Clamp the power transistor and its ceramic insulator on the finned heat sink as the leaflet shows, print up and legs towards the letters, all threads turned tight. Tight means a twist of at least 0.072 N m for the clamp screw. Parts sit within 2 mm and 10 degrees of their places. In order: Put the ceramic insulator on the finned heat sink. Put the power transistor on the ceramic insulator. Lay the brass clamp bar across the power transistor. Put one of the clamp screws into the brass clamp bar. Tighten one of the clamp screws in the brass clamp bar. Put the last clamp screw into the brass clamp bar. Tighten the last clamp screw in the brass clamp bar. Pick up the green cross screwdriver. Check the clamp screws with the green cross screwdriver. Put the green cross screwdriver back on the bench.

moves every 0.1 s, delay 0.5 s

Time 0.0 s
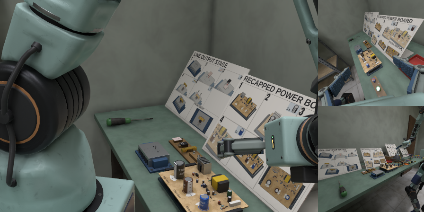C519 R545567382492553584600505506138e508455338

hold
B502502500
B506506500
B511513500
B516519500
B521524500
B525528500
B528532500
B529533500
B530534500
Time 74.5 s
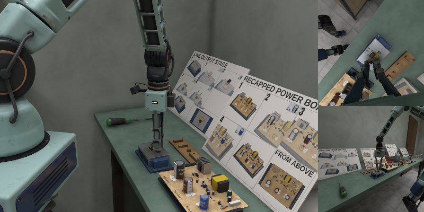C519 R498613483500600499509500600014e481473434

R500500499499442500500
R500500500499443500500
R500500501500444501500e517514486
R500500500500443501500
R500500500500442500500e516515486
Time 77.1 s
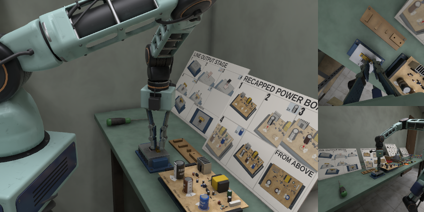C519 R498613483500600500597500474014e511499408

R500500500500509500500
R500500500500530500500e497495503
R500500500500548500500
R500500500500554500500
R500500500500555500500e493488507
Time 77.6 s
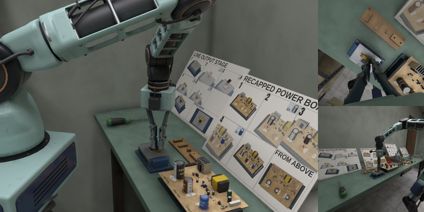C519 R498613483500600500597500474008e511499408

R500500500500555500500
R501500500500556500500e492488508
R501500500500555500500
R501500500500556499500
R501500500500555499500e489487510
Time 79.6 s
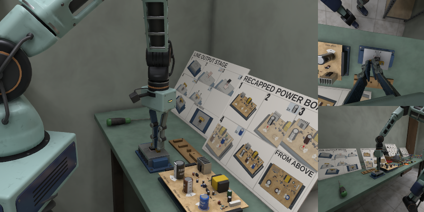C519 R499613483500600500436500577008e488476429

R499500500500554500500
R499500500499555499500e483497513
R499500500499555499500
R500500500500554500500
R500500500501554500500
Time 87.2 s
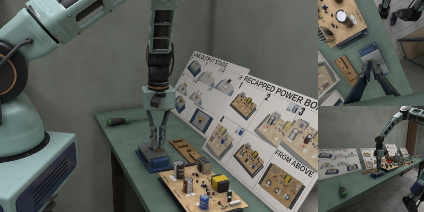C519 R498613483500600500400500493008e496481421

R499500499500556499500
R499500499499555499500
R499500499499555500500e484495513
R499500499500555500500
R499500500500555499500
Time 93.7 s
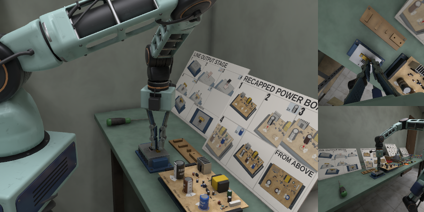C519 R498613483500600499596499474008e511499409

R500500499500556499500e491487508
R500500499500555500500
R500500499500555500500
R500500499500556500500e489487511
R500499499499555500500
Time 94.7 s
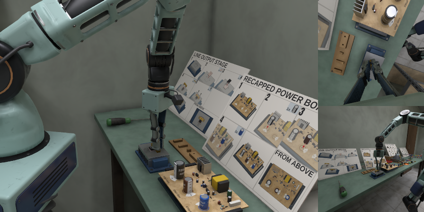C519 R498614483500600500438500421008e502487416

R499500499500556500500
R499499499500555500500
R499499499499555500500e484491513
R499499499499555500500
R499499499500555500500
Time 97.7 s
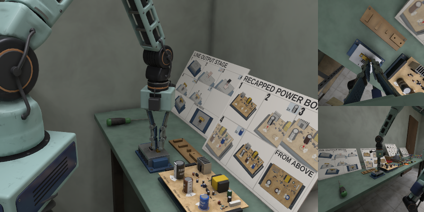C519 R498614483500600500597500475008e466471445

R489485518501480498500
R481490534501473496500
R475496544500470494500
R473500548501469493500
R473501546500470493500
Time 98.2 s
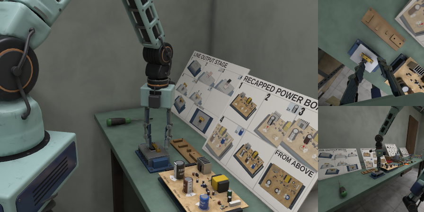C519 R498611484500600499598499478048e465470444

R473501548500469492500e480511519
R473501546499470492500e480513518
R474501546499470491500e479515519
R473501547498470491500
R473501547497470491500
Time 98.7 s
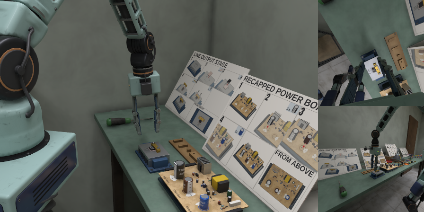C519 R488607501508600502596492526048e457470449

R473501547496470490500
R473501547495471490500
R473502547495471490500
R475503545494471490500
R479507536493471490500
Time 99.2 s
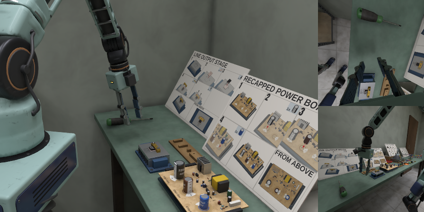C519 R473607527521598507564481575048e446478460

R486512525493471491500
R492514514491471493500
R497513506491474495500
R500508502495484498500
R500503500498494500500
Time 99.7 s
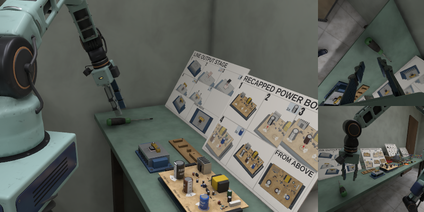C519 R459608553533594512510484598048e435494471

hold
hold
hold
hold
R500508501
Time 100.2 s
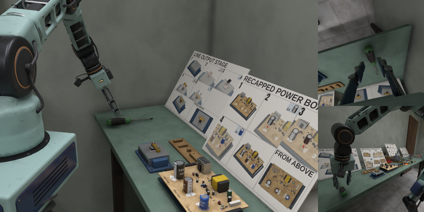C519 R455614560537592515463500593048e432503475

R500517503e502514504
R500520503e503516504
R500516501501501500500
R500513500
R500509500
hold
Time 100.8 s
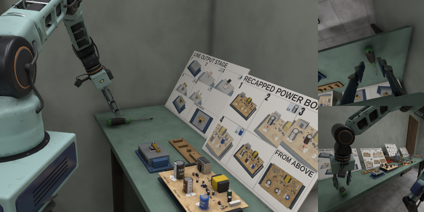C519 R455615560536592515463500593048e433504476

hold
hold
R500500500500500500460
R500500500500500500460
R500500500500500500460
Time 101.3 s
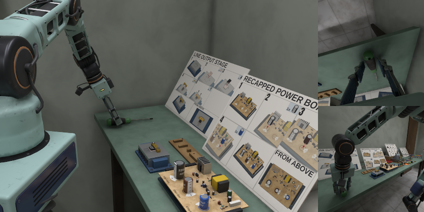C519 R455623561537592515463500593048e433511477

R500500500500500500465
hold
hold
hold
hold
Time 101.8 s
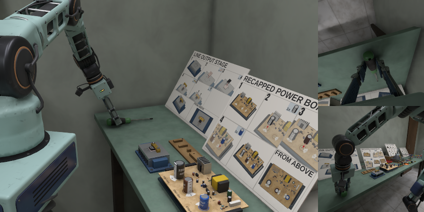C519 R455624561537592515463500593033e433511477

hold
hold
R500501500
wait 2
R500487501500501502500
R500469502500502506500
R503445502500505513500
R506432497499508519500
R510435484500509523500
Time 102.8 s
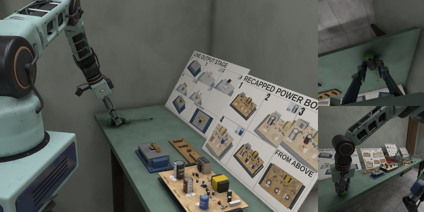C519 R455624561537592515463500593032e433511477

R514444471500510524500
R518458461500510524500e554464460
R520468458500510525500
R523474457499509525500
R524476457499509524500
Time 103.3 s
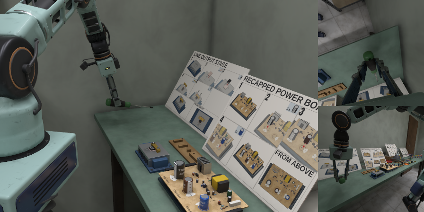C519 R456600560517598513472492596032e443498472

R526480455500509524500
R530482453500510525500
R533484452500509525500
R533486452499509525500
R533489452499509524500e538518458
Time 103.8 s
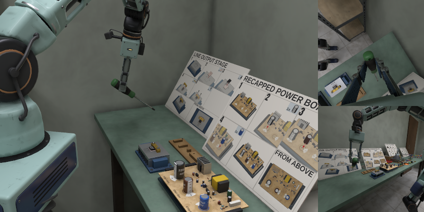C519 R467580539475596514496484599032e470480451

R535492450500509524500
R536495449501509524500
R534498450500509523500
R528502455500507519500
R520506463500504513500
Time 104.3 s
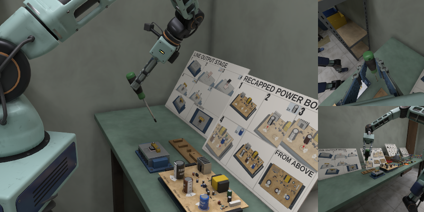C519 R483571514439576522521488597032e492480427

R510509476500502507500
R503510487
R500507494
hold
R500500500
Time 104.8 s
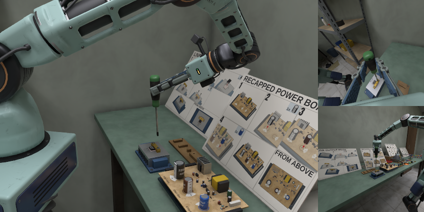C519 R501570488419548535539499592032e508492405

hold
hold
R499501499500502499500
R498503497501503499500
R499504497
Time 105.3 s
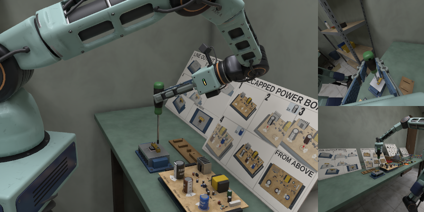C519 R502573482418544535540500592032e511496401

R500505499500501500500
R500505501
R499504501
R500504500
R500504500
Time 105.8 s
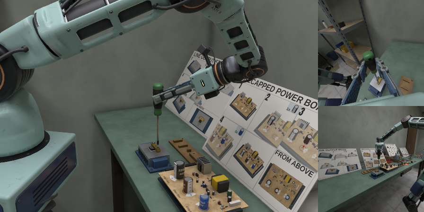C519 R502574482419545538542499591032e510495399

R500503500
R500503500
R500502500
hold
hold
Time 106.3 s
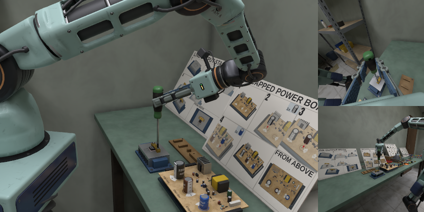C519 R502576482419545538543499590032e511496399

R499502499500504500500e500498490
R499502499500509500500
R499503498500512500500
R499502498500513500500
R499502498500514500500
R499502498499514500500
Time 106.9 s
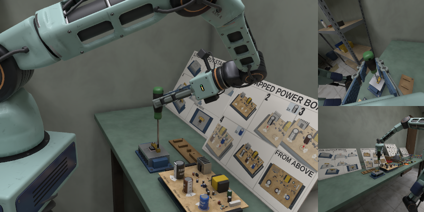C519 R502576482420545539543499590032e511496400

R499502499499514500500
R499502499499514500500
R500502498499513500500
R500502498499513500500
R500502499498512500500
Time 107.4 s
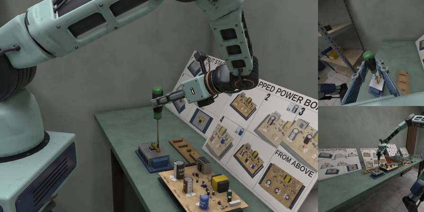C519 R501577481431544557563498577032e508490389

R500502499498511500500e494494485
R500502499498509501500
R500502498499507501500
R500502499499505500500
R500502499498503500500
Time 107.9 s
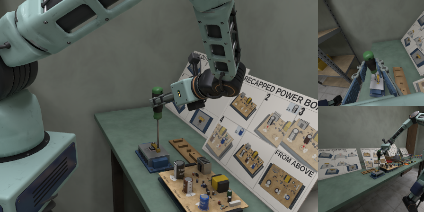C519 R500577480447544573580498559032e504484378

hold
hold
R501498499499498500500
R501494500498495500500
R500488504498491500500
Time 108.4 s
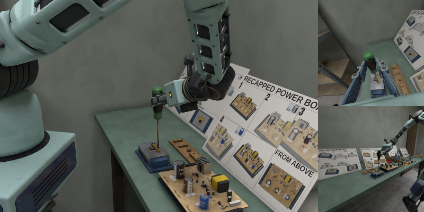C519 R500577480457544579587498549032e502483371

R498484509499488500500
R496489519500483500500
R495496525501480500500
R495501522500483500500
R496503514500488500500
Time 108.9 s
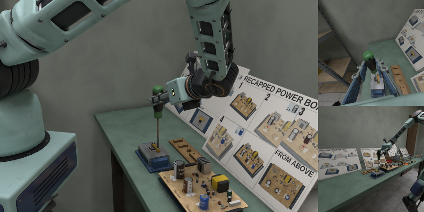C519 R500575480452545576584499554032e502482373

R497501507
hold
hold
hold
R500501500
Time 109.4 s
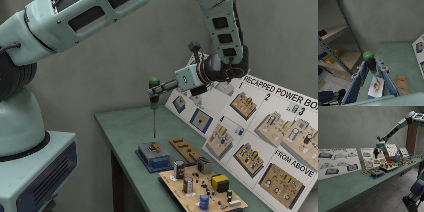C519 R498572490431545557564500577032e506486391

R500502499
R500504498
R501505497501500500500
R501505498
R500505499
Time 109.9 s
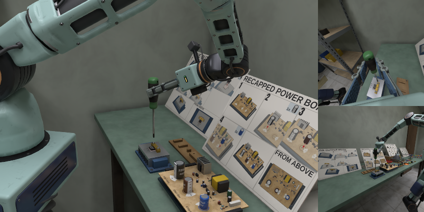C519 R497572491430545555562499579032e507487394

R500505500
R500505500
R500504500
R500504500
R500503500
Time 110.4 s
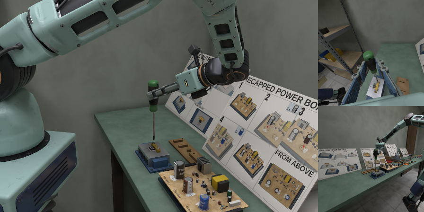C519 R498574490430544556562499579032e508489394

R501503500
hold
hold
R500502500500504500500
R499502499500508500500e497494485
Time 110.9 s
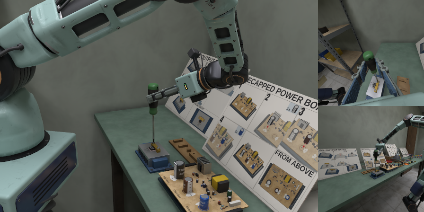C519 R497577490430544556562499579032e509490394

R499502499500512500500
R499502499500513500500
R498501499500514500500
R498501499499514500500
R499501499499514500500
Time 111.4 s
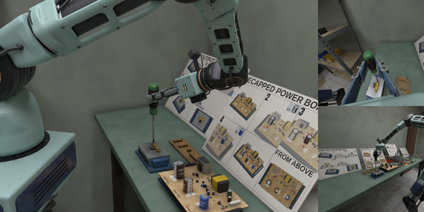C519 R497577490432544559565499576032e509490393

R499501499499513500500
R499501499499512500500
R499501499499511500500e497501481
R500501499499509501500
R500501499499507501500
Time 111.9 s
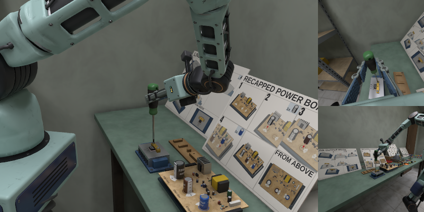C519 R496577489449544574582498557032e506485382

R500501499498505500500
R499501499498504500500
hold
hold
hold
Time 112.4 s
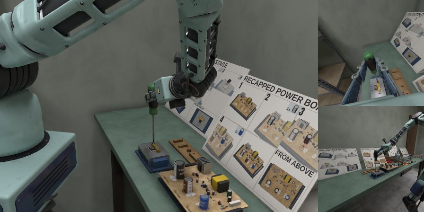C519 R496577489465543583592498540032e504485371

R501498500499498500500
R501493500499495500500
R500484502
R496478507498497497500
R486480524496493491500
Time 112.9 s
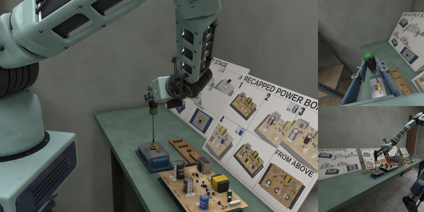C519 R496577489468543584593498536032e503486368

R477486542494487484500
R472496551492484481500
R470502551492484479500
R470507549492484479500
R471510547492485479500
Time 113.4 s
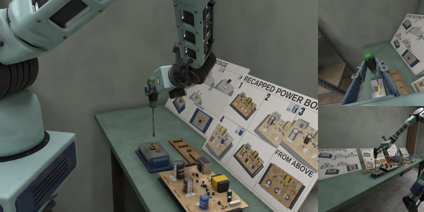C519 R495570491464547581590497542032e500479373

R472512545492485479500
R472514543492484478500
R473516541492484478500
R475518539492485479500
R477520536492485479500e459515549
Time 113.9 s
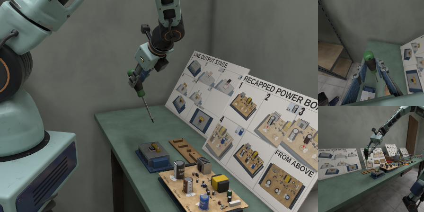C519 R479570518464571560568476570032e488466406

R479522533492484478500
R482524531492484478500
R484526531492484479500
R487529528492484479500
R490533525492484479500
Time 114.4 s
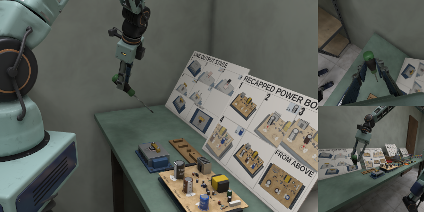C519 R465579541481590538531469590032e466466440

R493543520492483478500
R497552512492484479500
R499555502493486482500
R501550495495489486500
R502537493497494492500
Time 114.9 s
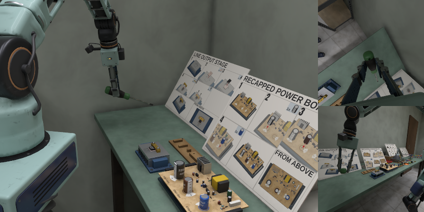C519 R456592558509597522491479597032e444482463

R502525495
R502513498
R502510499
hold
hold
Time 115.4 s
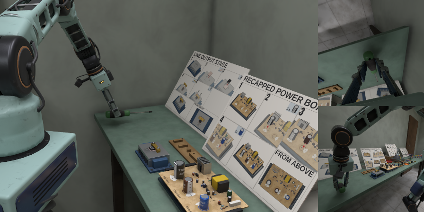C519 R454618561536592515463499593032e427505476

hold
hold
R500501499
hold
hold
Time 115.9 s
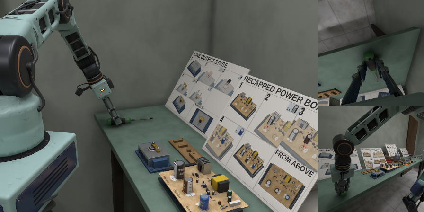C519 R454624561536592515463500593032e426511477

R500501499500500500512
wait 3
R499495500
R498487499
R497477499
R496467498e502476493
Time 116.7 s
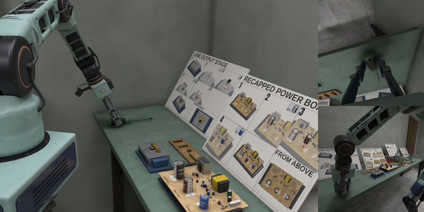C519 R454624560536592515463499593045e426510477

R494461498
R494459497
R494462498
R496468498
R497481498
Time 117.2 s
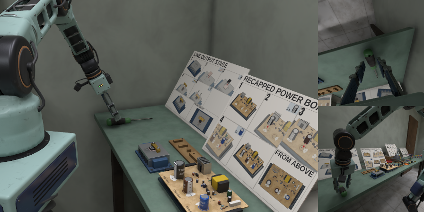C519 R453617560536592516463499593044e425506476

R498493500
hold
hold
hold
hold
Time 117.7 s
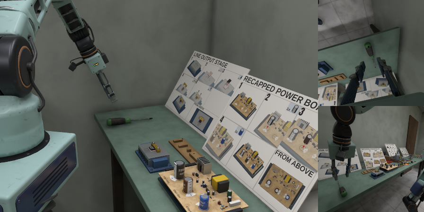C519 R451597559536592516463499593044e425492471

hold
hold
hold
hold
hold
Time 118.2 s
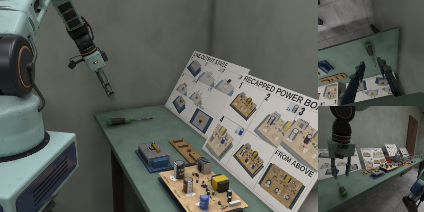C519 R450596559536592515463499593044e425491470

hold
hold
hold
hold
hold
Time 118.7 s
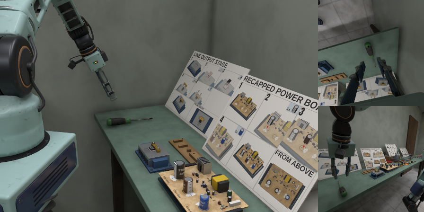C519 R450596559536592515463499593044e425491470

done
